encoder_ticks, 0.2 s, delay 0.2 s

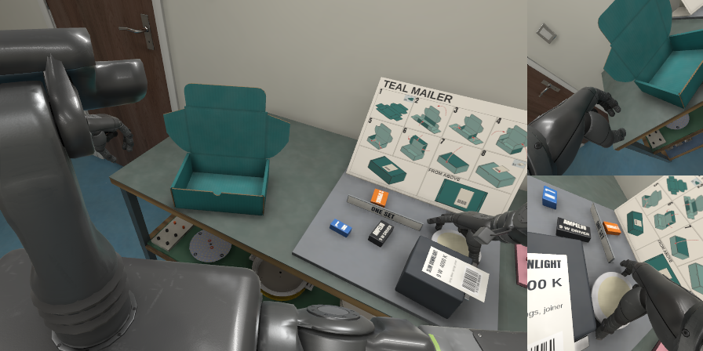R joints 47 94 -54 81 121 -47 -44, 424 -592 826, -2 -1 -100, 95 32 -2, 96, tips 15 -16 122, 24 131 110, 4 116 124, -10 40 66, -21 40 59. L joints 69 61 -44 109 70 -67 16, 546 259 953, 16 -7 -98, -89 42 -18, 32, tips 15 -23 125, 24 -70 125, 6 -70 126, -10 -40 66, -21 -39 59. Torso joints 205. Base. Camera -83 -154 1441, 76 5 -65, 8 -100 3
2586,3122,1430,2967,3419,1508,1546,96,15,-16,122,24,131,110,4,116,124,-10,40,66,-21,40,59,2833,2741,1543,3291,2849,1280,2230,32,15,-23,125,24,-70,125,6,-70,126,-10,-40,66,-21,-39,59,205,0,0,2048

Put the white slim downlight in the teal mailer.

2585,3120,1432,2966,3413,1504,1551,80,5,29,126,25,131,110,4,113,125,-10,40,66,-22,40,58,2833,2741,1543,3291,2849,1280,2230,32,15,-23,125,24,-70,125,6,-69,125,-10,-40,66,-21,-39,59,205,0,0,2048
